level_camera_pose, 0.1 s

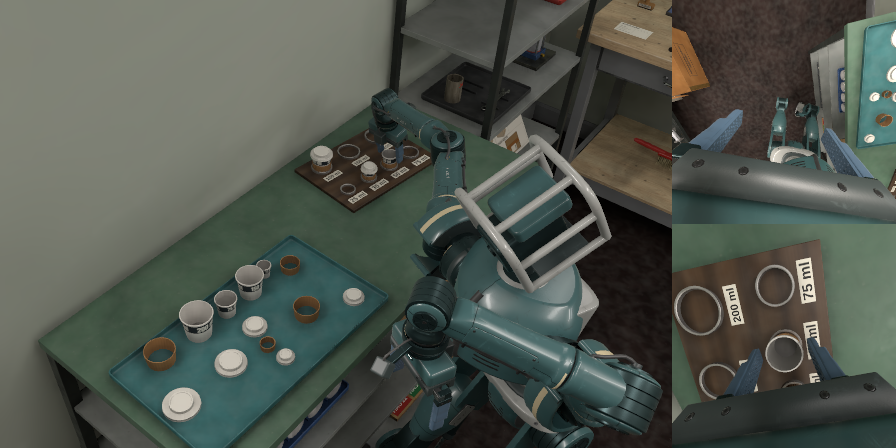R 195 1363 1809, 15 98 16, 73 0 -69, 63. L 150 994 698, 0 100 0, -44 0 90, 110. Base. Camera 1422, 2 67 74, 100 -2 0
R549841702515598516573500431063 L538748424500600500456500590110 B500500500

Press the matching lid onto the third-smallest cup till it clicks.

R549837702515598516573500431063
